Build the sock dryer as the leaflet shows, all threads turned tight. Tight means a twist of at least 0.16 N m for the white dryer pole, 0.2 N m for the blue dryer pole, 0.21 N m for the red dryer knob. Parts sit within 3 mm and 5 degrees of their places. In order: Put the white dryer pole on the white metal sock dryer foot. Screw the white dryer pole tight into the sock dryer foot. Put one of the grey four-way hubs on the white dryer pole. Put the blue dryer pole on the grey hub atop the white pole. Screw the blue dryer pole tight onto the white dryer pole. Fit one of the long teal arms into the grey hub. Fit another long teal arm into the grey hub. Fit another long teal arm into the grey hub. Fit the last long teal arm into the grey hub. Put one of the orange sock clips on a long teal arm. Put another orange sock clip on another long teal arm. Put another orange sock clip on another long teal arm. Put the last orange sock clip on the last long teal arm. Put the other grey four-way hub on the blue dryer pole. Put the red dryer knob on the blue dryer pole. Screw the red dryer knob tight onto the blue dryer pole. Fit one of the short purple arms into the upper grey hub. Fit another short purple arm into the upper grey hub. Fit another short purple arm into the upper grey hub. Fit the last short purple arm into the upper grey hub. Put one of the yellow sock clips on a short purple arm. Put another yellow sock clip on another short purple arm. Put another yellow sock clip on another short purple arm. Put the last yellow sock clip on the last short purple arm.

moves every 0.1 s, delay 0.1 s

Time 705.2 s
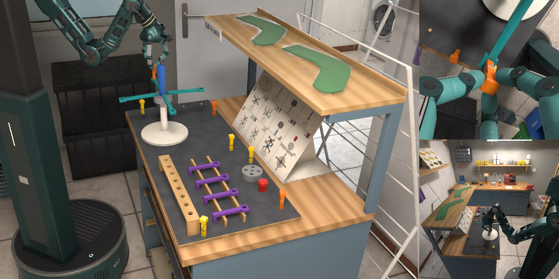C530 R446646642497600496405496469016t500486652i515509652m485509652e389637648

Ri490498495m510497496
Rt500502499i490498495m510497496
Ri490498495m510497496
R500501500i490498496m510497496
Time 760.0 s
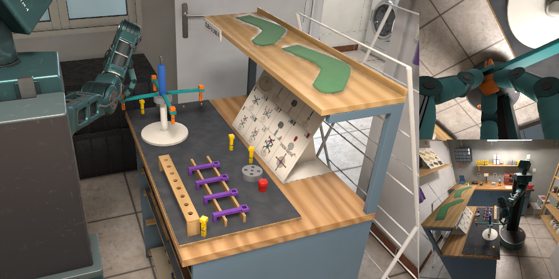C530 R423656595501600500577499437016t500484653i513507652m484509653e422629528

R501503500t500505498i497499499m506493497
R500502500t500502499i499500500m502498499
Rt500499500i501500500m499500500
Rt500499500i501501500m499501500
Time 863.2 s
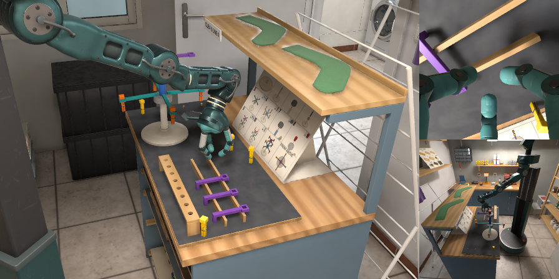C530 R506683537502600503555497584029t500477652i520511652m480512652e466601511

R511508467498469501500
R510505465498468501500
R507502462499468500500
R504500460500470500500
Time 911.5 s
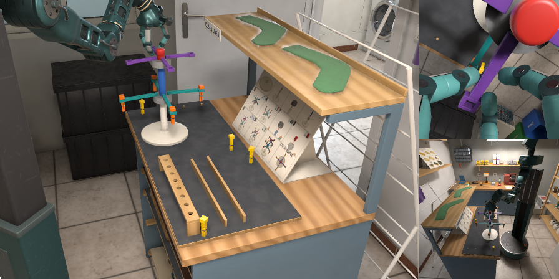C530 R449625624502600504407503464025t500479652i518510652m482510652e419601560

R513464494498501501500
R525467486497501502500t500497500i503502500m497502500
R536478479497502502500i502501500
R542492473498503501500t500498500i502501500m498501500
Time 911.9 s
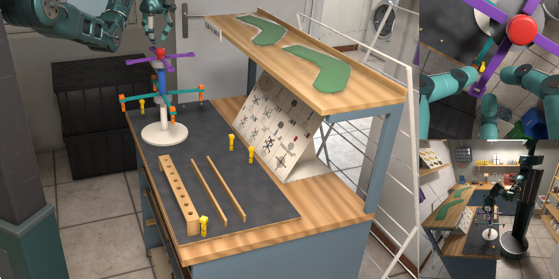C530 R456611620500600501406501466030t500476652i520512652m480512652e426593563

R543505470499503500500
R540514469500503500500t500498500i502501500m498501500
R537520469500503500500
R535523469500503500500t500498500i502501500m498501500
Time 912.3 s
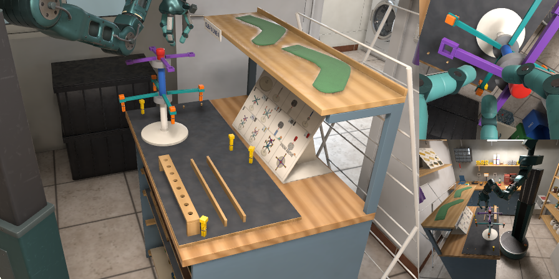C530 R474614607500600500405500470034t500474652i522513652m478513652e436599555

R534526469500502500500
R533528469500502500500t500498500i502501500m498501500
R532528469500502500500
R531529469500502500500
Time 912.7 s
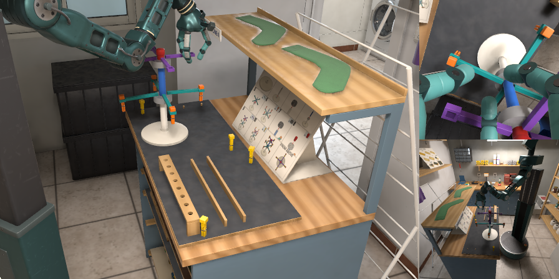C530 R487624596499600500404499473037t500473652i523513652m477514652e441605547

R531529468500502499500
R530529469500502499500
R527527471499502499500
R523524473
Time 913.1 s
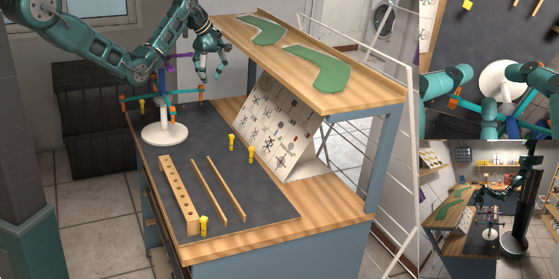C530 R502637581500600500403500476040t500472652i524514652m476514652e446613535

R519520477
R515515483499500499500
R508509491
R502503497
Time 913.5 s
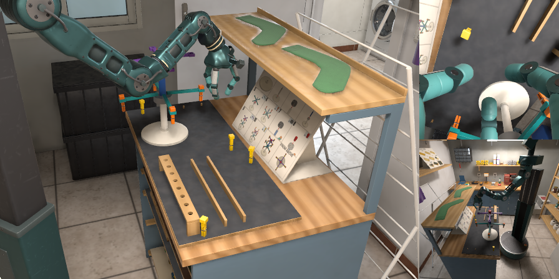C530 R509645573500600498403500477040t500472652i524514652m476514652e447615530

hold
hold
hold
R500500500
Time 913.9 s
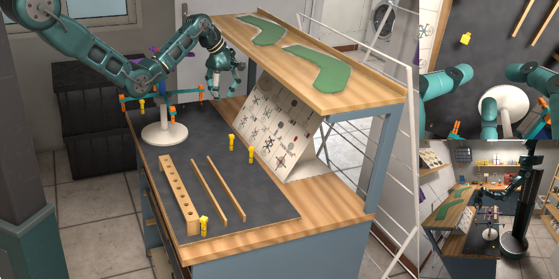C530 R509645572501600498403500477040t500472652i524514652m476514652e447615530

R500504500e500504500
R500511500e500511500
R500518500e500518500
R500524500e499522499
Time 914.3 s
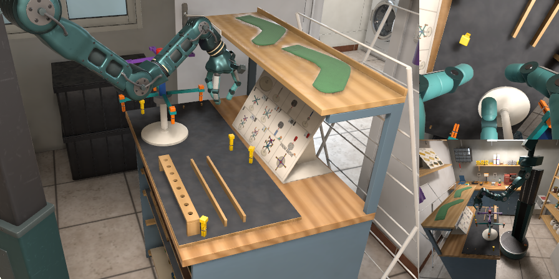C530 R510650572501600498403500477040t500472652i524514652m476514652e447619530

R500526500e499523499
R500525500e499522499
R500521500e500521500
R500519500e500521500
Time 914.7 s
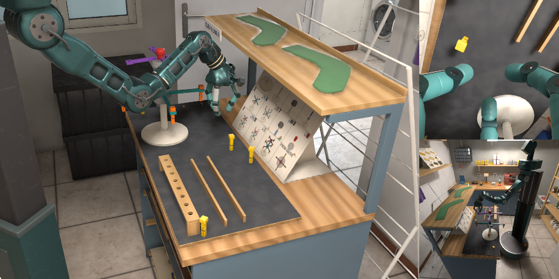C530 R510661572501600498403500477040t500472652i524514652m476514652e447629529

R500519500e500521500
R500521500e500521500
R500521500e500521500
R500519500e500521500
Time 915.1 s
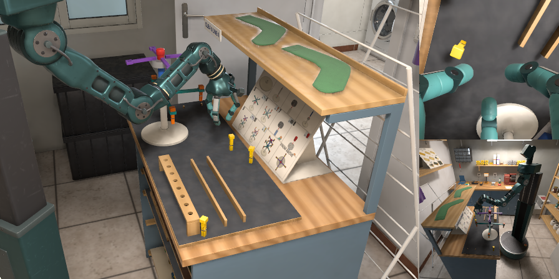C530 R510669572501600498403500477040t500472652i524514652m476514652e447638529

R500514500e501519502
R500507500e501511501
hold
hold
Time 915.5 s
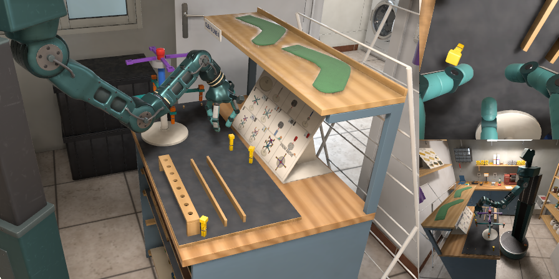C530 R510673572501600498403500477040t500472652i524514652m476514652e447643530

R499501500
hold
R501501500
R511502496501502500500
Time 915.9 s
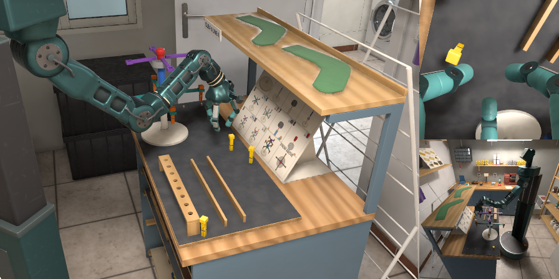C530 R509673572501600498403500477040t500472652i524514652m476514652e447643530

R524504490502503501500
R535506484502504501500
R543508480501504500500
R543510479501503500500
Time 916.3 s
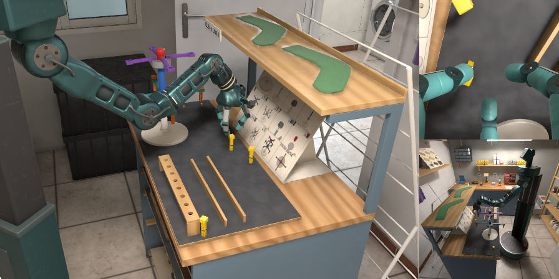C530 R523675567500600500402499482040t500472652i524514652m476514652e455638527

R539511480501502500500
R529513484500502499500
R518515490
R509512495
